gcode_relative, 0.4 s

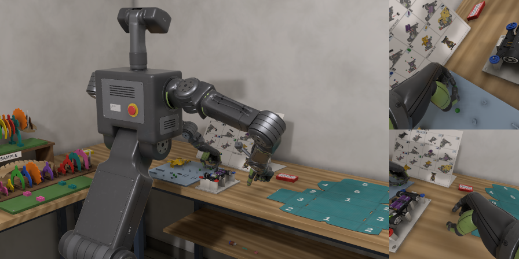R 341 -309 47, 20 48 -86, 98 -13 15, 17, tips 15 24 124, 15 70 125, 7 44 74, -10 40 66, -21 39 60. L 480 -20 2, 1 0 -100, -84 54 0, 0, tips 18 -35 106, 19 -54 108, 7 -44 69, -9 -40 61, -21 -40 55. Base. Camera -1182 -1092 664, 80 56 -23, 57 -82 0

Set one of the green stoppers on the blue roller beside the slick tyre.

T2 G91 G1 X-4.5 Y-9.8 Z13.7 A0.1 B0.1 C-1.5 S0.0
T2 M100 (middle) 0.0 -0.1 -3.6
T2 M100 (ring) -0.4 -0.4 -2.8
T2 M100 (little) -0.5 0.2 -1.9
